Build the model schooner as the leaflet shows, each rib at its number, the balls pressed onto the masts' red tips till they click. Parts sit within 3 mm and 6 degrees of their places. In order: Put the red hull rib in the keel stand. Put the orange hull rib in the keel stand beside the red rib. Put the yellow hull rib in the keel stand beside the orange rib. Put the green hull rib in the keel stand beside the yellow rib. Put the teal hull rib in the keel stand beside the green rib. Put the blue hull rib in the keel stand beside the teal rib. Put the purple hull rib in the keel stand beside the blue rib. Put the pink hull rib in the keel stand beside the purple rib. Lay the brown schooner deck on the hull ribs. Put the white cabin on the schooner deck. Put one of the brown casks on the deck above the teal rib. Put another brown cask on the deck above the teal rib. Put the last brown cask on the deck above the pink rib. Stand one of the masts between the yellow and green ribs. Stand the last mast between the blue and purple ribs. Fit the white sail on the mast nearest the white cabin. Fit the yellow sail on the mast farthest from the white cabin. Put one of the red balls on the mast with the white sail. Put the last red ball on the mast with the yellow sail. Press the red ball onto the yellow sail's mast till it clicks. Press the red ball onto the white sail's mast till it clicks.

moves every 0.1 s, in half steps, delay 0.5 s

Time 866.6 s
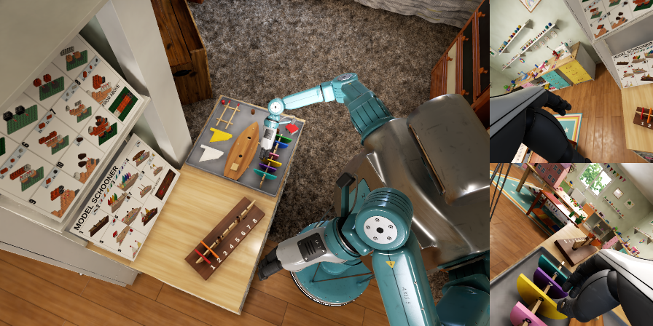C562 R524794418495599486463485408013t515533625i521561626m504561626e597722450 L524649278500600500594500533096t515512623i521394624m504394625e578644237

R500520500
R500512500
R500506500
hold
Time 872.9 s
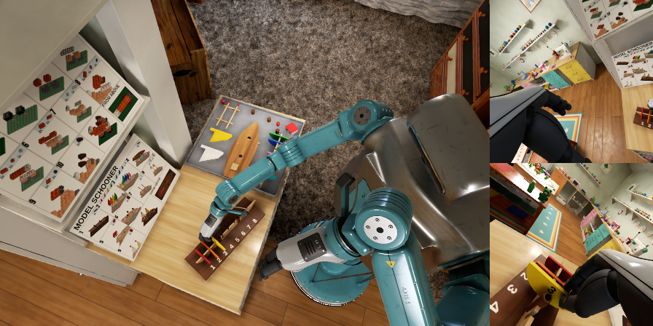C562 R468791325494599492434490426001t514539624i521554625m504555625e544739389 L524649278500600500594500533096t515512623i521394624m504394625e578644237

R501510498
R501510498
R500512500
R500516500
R500524500
R500526500
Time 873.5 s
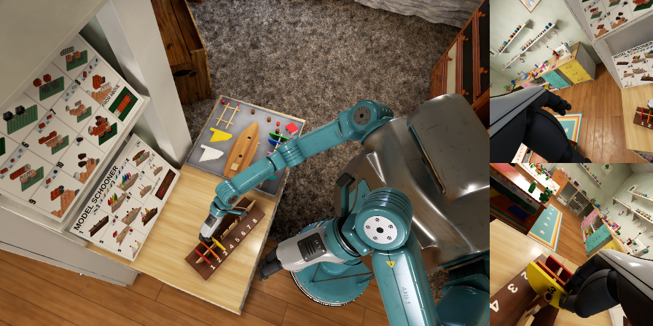C562 R468792325494599492435490425001t514539624i521554625m504555625e544739389 L524649278500600500594500533096t515512623i521394624m504394625e578644237

R500518500
hold
hold
Rt500511496i500493497m500496498
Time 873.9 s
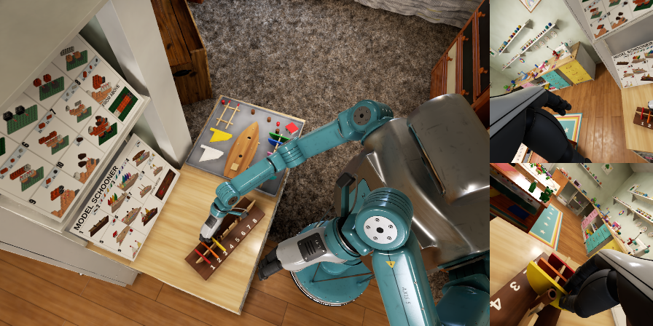C562 R469794325494599492435490425001t514539624i521554625m504555625e544739388 L524649278500600500594500533096t515512623i521394624m504394625e578644237

Rt500504499i500498499m500499499
Rt500499500i500501500m500501500
Rt500499500i500501500m500501500
Rt500498500i500502500m500502500
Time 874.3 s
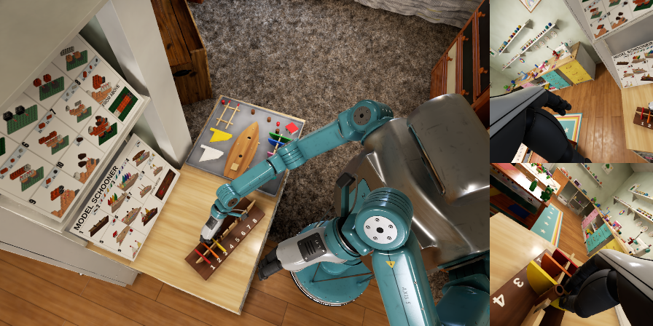C562 R469798325494599492435490425001t514539624i521554625m504555625e544739387 L524649278500600500594500533096t515512623i521394624m504394625e578644237

R500500500t500498500i500502500m500503500
Rt501495500i500505500m500505500
Rt501496500i500504500
Rt501498500m500502500
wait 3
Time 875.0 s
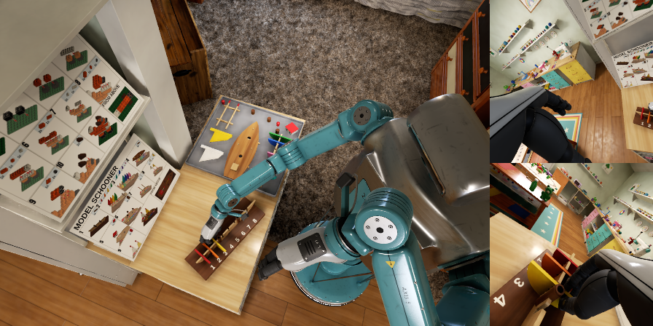C562 R469798325494599492435490425006t514536625i521557626m504557625e544739387 L524649278500600500594500533096t515512623i521394624m504394625e578644237

R500496500
R501476503
R501454510
R506448544
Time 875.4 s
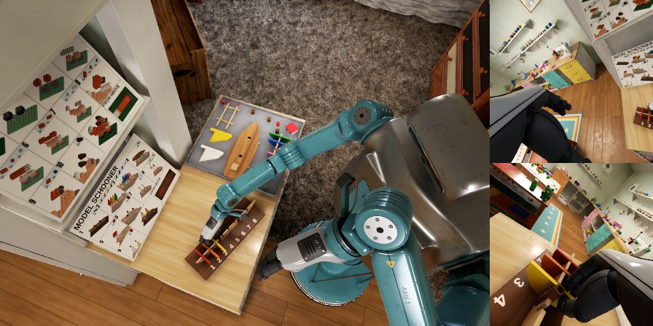C562 R469798325494599492435490425014t515533625i521561626m504561626e544739387 L524649278500600500594500533096t515512623i521394624m504394625e578644237

R513452578500498500500
R519468603500496500500
R521482611500494500500
R520492613500494500500
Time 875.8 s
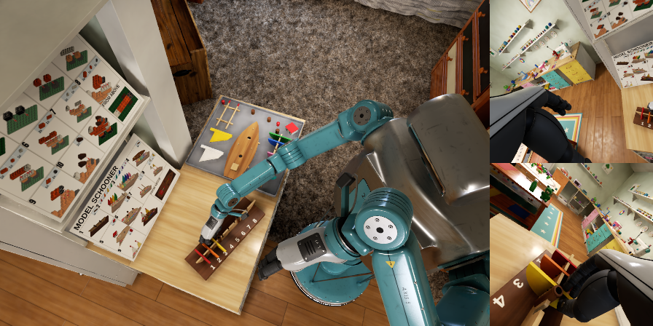C562 R469796325494599492435490425013t515533625i521561626m504561626e544739388 L524649278500600500594500533096t515512623i521394624m504394625e578644237

R519496615500492500500
R521500616498490499500
R522502614498490499500
R526502612500492500500
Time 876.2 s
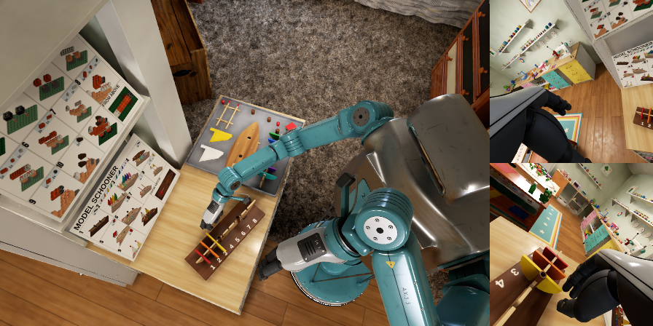C562 R471786339493599492436489424013t515533625i521561626m504561626e547739403 L524649278500600500594500533096t515512623i521394624m504394625e578644237

R533500611500492500500e540476562
R540500608498492499500e545476558
R545502607498492499500e547474554
R552502604500490500500e550472552
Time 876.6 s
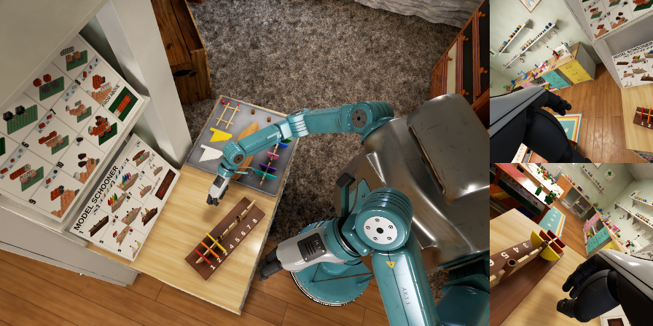C562 R474785360493599491439489421013t515533625i521561626m504561626e554735421 L524649278500600500594500533096t515512623i521394624m504394625e578644237

R559502599500490500500
R567502594501492498500
R571502592501492498500
R575502588500492500500
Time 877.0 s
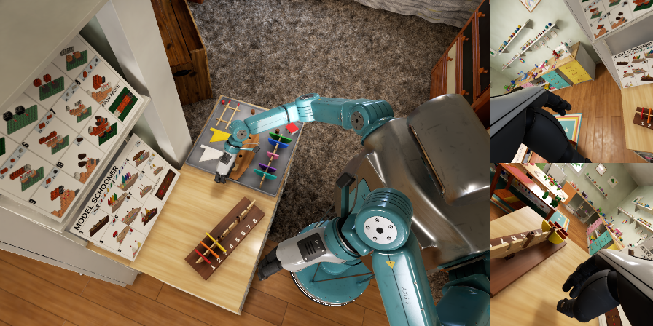C562 R481785387493599489445488418013t515533625i521561626m504561626e562730435 L524649278500600500594500533096t515512623i521394624m504394625e578644237

R580502584500490500500
R585502580498490499500
R587504576498492499500
R587508576500492500500
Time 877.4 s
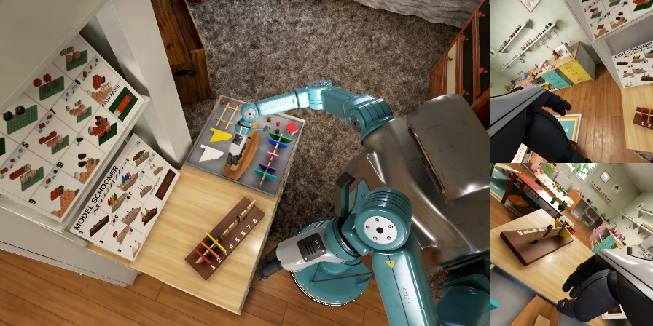C562 R493785408494599489450487414013t515533625i521561626m504561626e574724445 L524649278500600500594500533096t515512623i521394624m504394625e578644237

R587512576501492498500
R585520575499492497500
R581528570499494497500e529496499
R559538552500496500500e511502497
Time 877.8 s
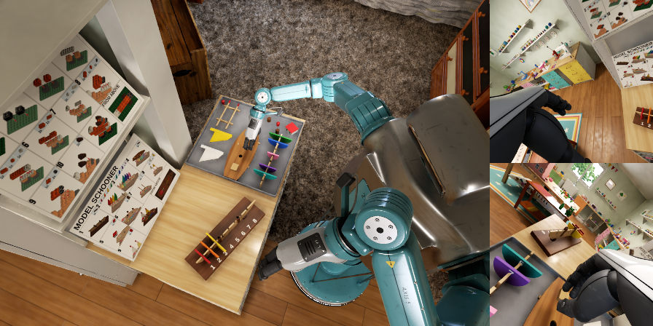C562 R510785426494599487456486411013t515533625i521561626m504561626e588720450 L524649278500600500594500533096t515512623i521394624m504394625e578644237

R539544533500496500500
R517530515501498498500
hold
hold
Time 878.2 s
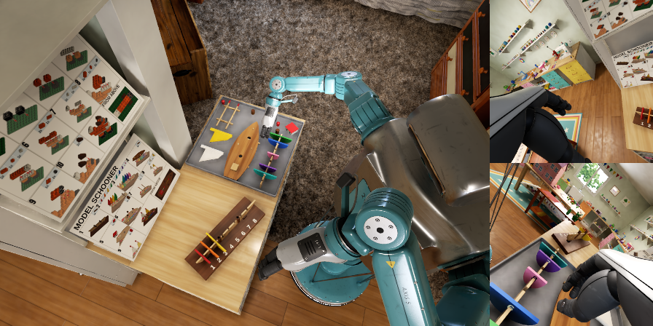C562 R528787442494599487461485409013t515533625i521561626m504561626e599720451 L524649278500600500594500533096t515512623i521394624m504394625e578644237

hold
hold
R498508499
R498516499
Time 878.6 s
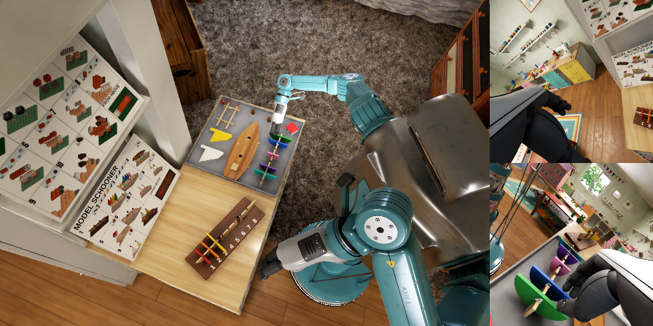C562 R537794451494599486464485408013t515533625i521561626m504561626e600721450 L524649278500600500594500533096t515512623i521394624m504394625e578644236

R500524500
R500528500
R500528500
R500526500
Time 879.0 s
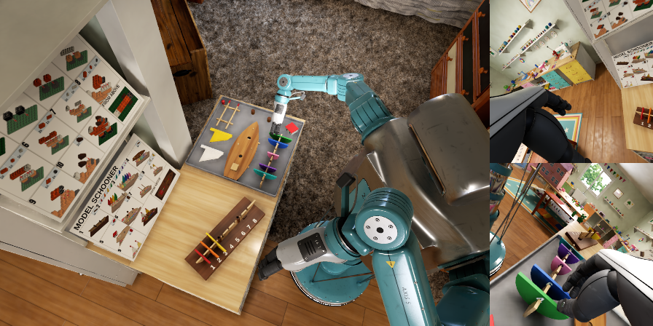C562 R537794451495599487463486408013t515533625i521561626m504561626e600721450 L524649278500600500594500533096t515512623i521394624m504394625e578644236

R500520500
R500514500
hold
hold
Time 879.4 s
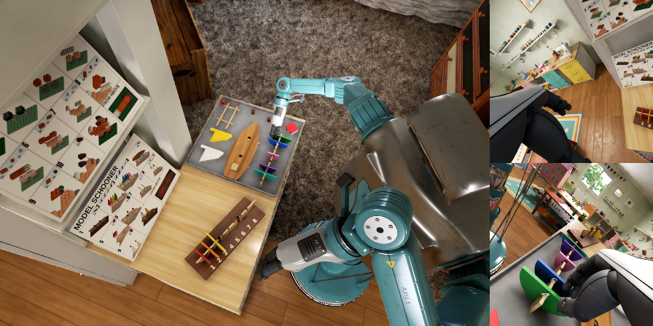C562 R537799450495599486463486408013t515533625i521561626m504561626e598723449 L524649278500600500594500533096t515512623i521394624m504394625e578644236

hold
hold
hold
hold
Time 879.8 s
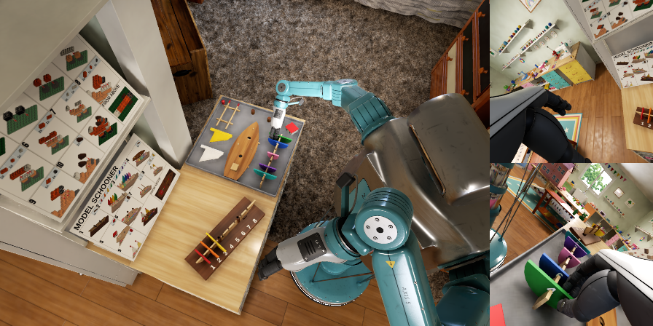C562 R537803451495599487463486408013t515533625i521561626m504561626e595725447 L524649278500600500594500533096t515512623i521394624m504394625e578644236

hold
Rt500502500i500498500m500498500
Rt500506500i500494500m500494500
Rt500506500
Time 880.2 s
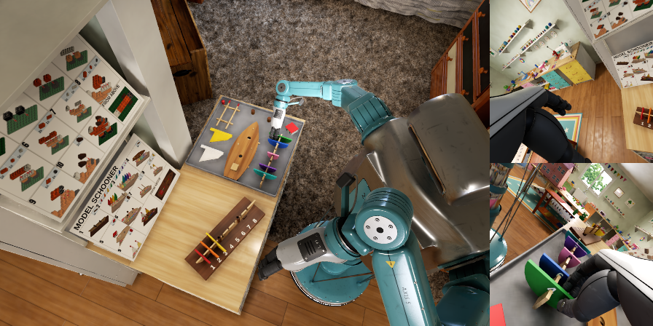C562 R537803451495599487463486408013t515533625i521561626m504561626e595725447 L524649278500600500594500533096t515512623i521394624m504394625e578644236

Rt500506500i500494500m501494500
Rt500502500i500494500m501494500
Rt501505498i500497499m500498499
Rt501511496i500494497m500498498
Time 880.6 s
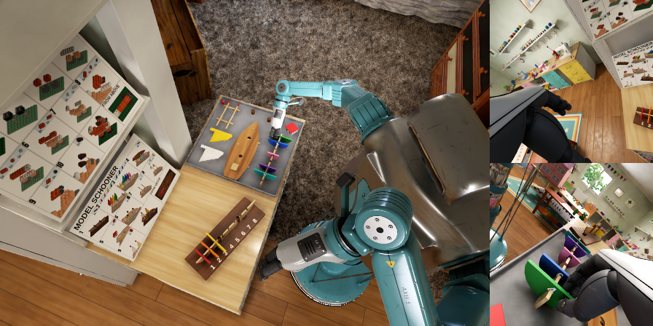C562 R537803451495599487463486408012t515534625i521560626m504560626e595725447 L524649278500600500594500533096t515512623i521394624m504394625e578644236

Rt502517493i499492495m500497497
hold
Ri499490496m500494497
Rt502514495
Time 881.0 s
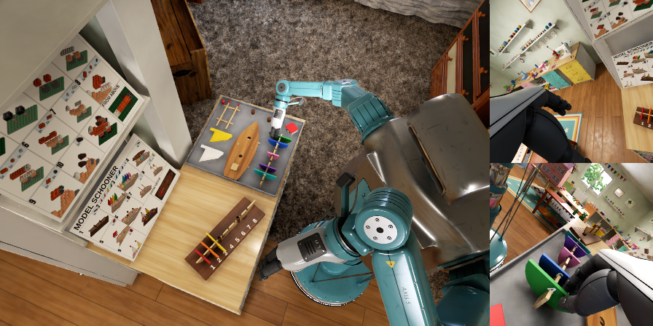C562 R537803451495599487463486408003t515537625i521555627m504554627e595725447 L524649278500600500594500533096t515512623i521394624m504394625e578644236

R500484500
R500462500
R500448500
R501444498
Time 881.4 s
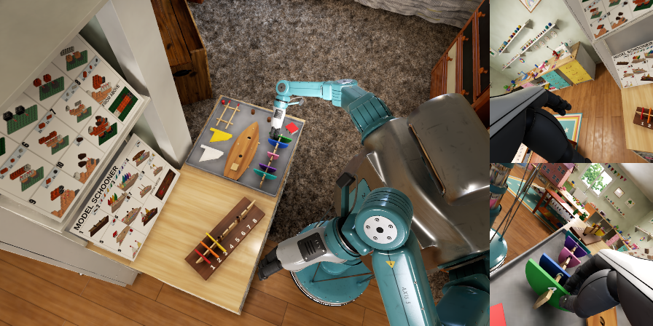C562 R537803451495599487463486408001t515539624i521555625m504555625e595725447 L524649278500600500594500533096t515512623i521394624m504394625e578644236

R498438485500502500500
R495428462499504502500e543466514
R492436432499506502500
R489454407500506500500
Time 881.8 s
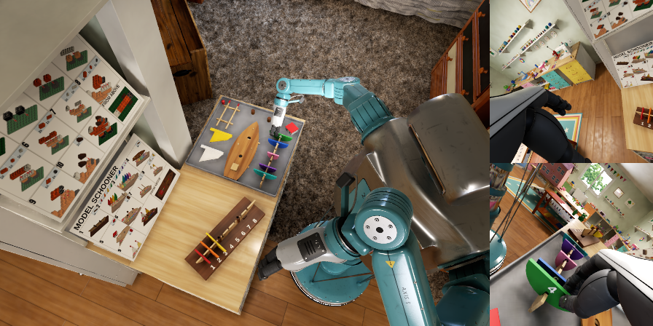C562 R537798451495599487463486408001t515539624i521555625m504555625e597724448 L524649278500600500594500533096t515512623i521394624m504394625e578644236

R484472395498508499500
R483484389497508501500
R484490387499508502500e507502497
R484492387499508502500e496502500
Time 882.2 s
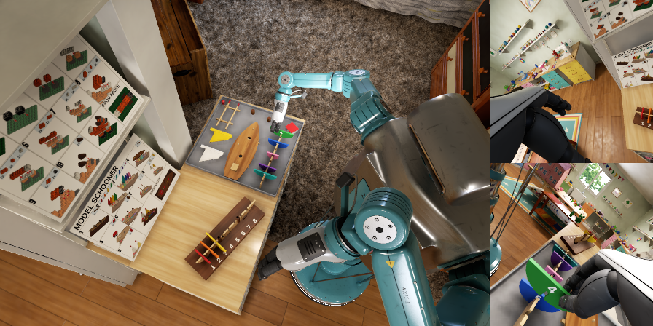C562 R536784445494599487462486409001t515539624i521555625m504555625e605717451 L524649278500600500594500533096t515512623i521394624m504394625e578644236

R481496388497508501500e482504503
R476496389497508501500e467510504
R469496392499508502500
R462496393499508502500
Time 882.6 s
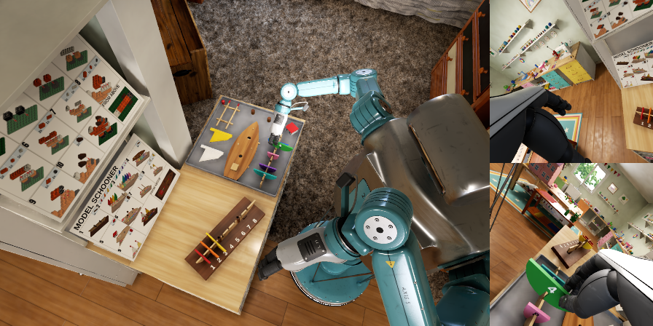C562 R533779423494599487457486411001t515539624i521555625m504555625e611716450 L524649278500600500594500533096t515512623i521394624m504394625e578644237

R456496396497508501500
R449496399497508501500e429552471
R442498404500510500500e428566454
R434498408500510500500e427570439
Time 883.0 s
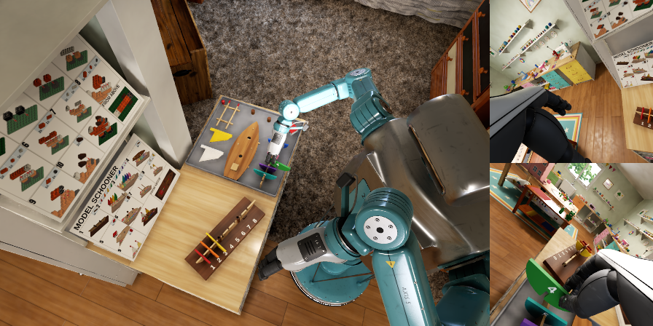C562 R529778400493599487451486414001t515539624i521555625m504555625e608717451 L524649278500600500594500533096t515512623i521394624m504394625e578644237

R429496413500508500500e426566429
R424496417499508502500
R422498420499508502500
R418498422499508502500
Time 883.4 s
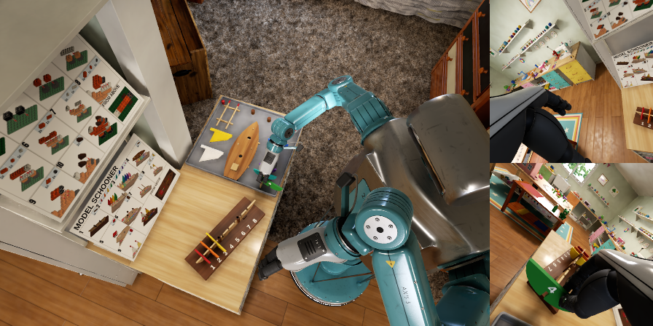C562 R521778380492599487447485416001t515539624i521555625m504555625e594724448 L524649278500600500594500533096t515512623i521394624m504394625e578644237

R415498425500508500500
R414500426500510500500
R416506426499508502500
R420514428499506502500
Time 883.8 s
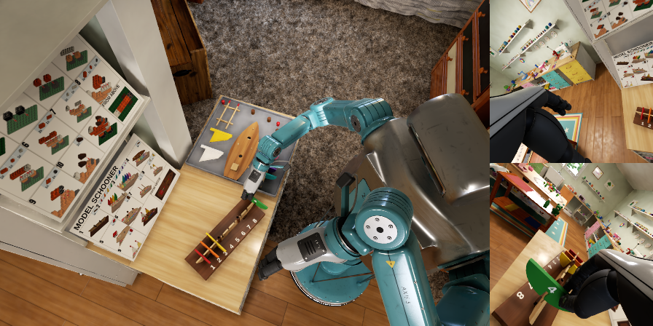C562 R505777359491599488441485420001t515539624i521555625m504555625e578738434 L524649278500600500594500533096t515512623i521394624m504394625e578644237

R434524443499506502500
R454532460
R475528480
hold
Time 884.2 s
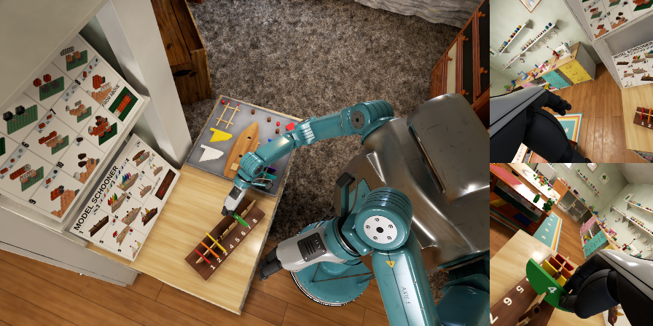C562 R487778343491599488437486424001t515539624i521555625m504555625e562743415 L524649278500600500594500533096t515512623i521394624m504394625e578644237

hold
hold
hold
R500502500
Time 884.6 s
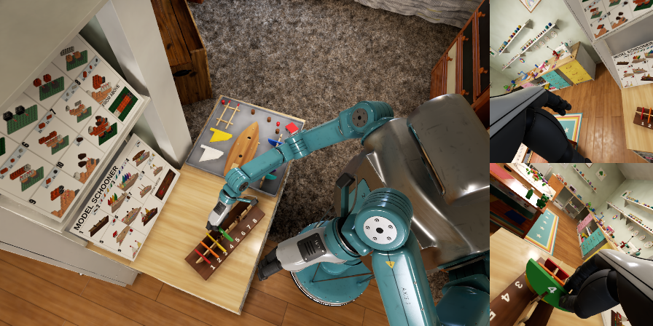C562 R475783332491599488434485426001t515539624i521555625m504555625e552743400 L524649278500600500594500533096t515512623i521394624m504394625e578644237

hold
R500502500503498499500t501514495m501495498
R499506502507496497500
R499516502507496497500
R500528500
